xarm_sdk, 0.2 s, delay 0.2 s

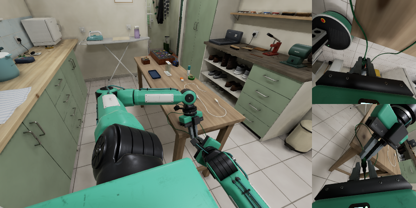R 396 410 35, 22 83 -51, 62 29 73, 23. L 396 449 31, 8 -44 -89, 98 17 1, 13. Camera 80 87 566, 24 76 -60, 95 -30 0
right.set_servo_cartesian([396.3, 410.0, 34.7, 124.9, -26.9, 148.0])
right.set_gripper_position(179)
left.set_servo_cartesian([396.1, 449.4, 30.8, 179.6, 26.7, 99.8])
left.set_gripper_position(101)

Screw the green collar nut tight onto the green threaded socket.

right.set_servo_cartesian([394.3, 408.4, 30.8, 104.8, 0.5, 160.9])
right.set_gripper_position(94)
left.set_servo_cartesian([396.1, 449.4, 31.1, 179.6, 26.7, 99.8])
left.set_gripper_position(0)
